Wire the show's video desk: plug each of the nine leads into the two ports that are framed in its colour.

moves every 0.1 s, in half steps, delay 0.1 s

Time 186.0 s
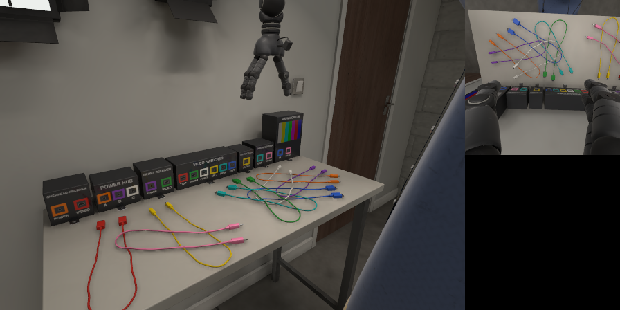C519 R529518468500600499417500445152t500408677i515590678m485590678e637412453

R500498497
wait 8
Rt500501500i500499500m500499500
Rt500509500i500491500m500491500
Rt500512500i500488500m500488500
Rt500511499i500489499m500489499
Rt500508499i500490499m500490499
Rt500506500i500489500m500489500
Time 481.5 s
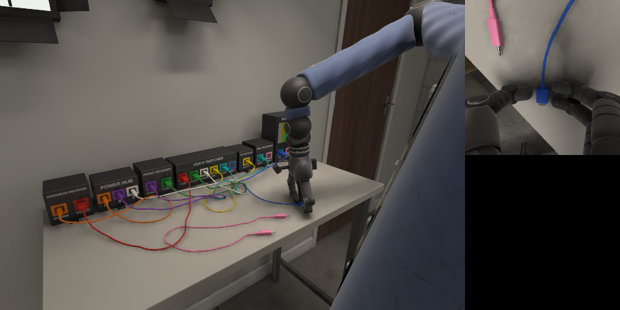C519 R556605429514599498497503600031t500472658i515525658m485526660e636467448

hold
Ri500498503m500495500
Rt500503500i500498503m500495500
Ri500498503m500495500
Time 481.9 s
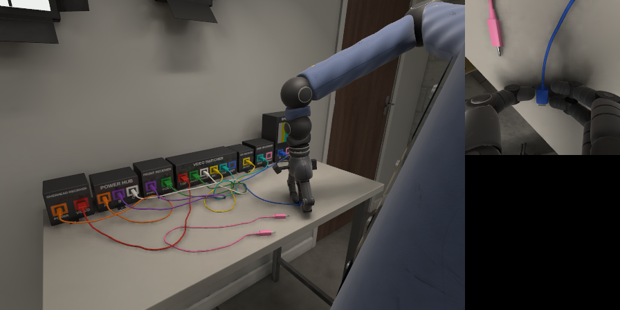C519 R556605429514599498497503600023t500477658i515523657m485522660e636467448

Rt500503500i500498502m500495500
Rt500498500i500498502m500501500
Ri500498502
Ri500498502m500501499
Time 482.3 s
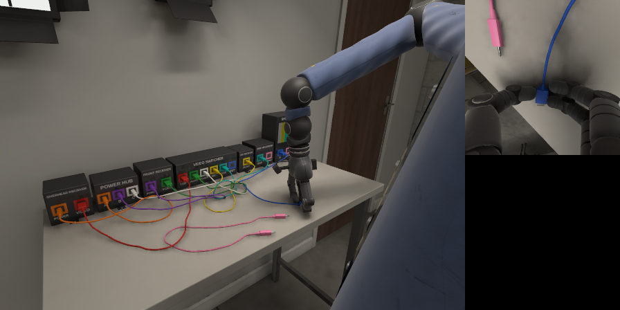C519 R556605429514599498497503600018t500478658i515520658m485519661e636467448

Ri500498503
Ri500498503
Ri500498502
Ri500498502
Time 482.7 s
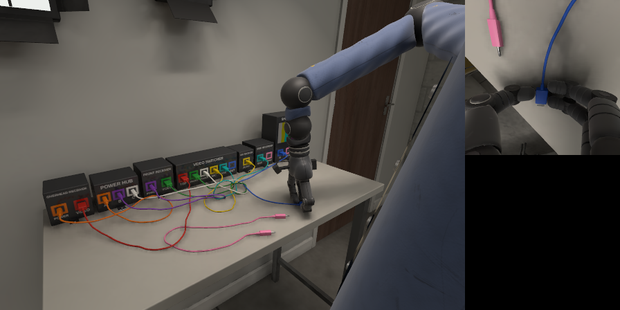C519 R556605429514599498497503600020t500476658i515517658m485519660e636467448

Ri500498502
Ri500498502
Ri500498502
Ri500498502
Ri500498502
Rt500502500i500503502
Rt500507498i500499501m500496499
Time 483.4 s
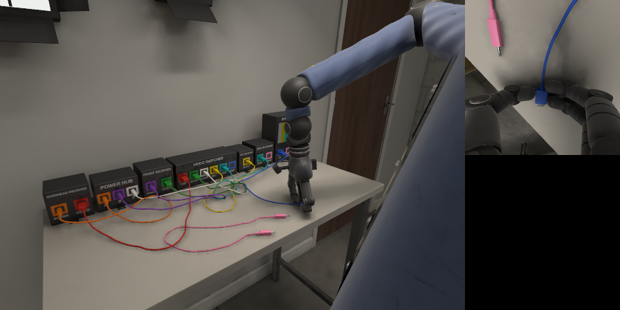C519 R556605429514599498497503600017t500476658i515513658m485519660e636467448

Rt500512495i500495499m500492497
Rt500514493i500492497m500489495
Rt500513494i500491497m500488495
hold
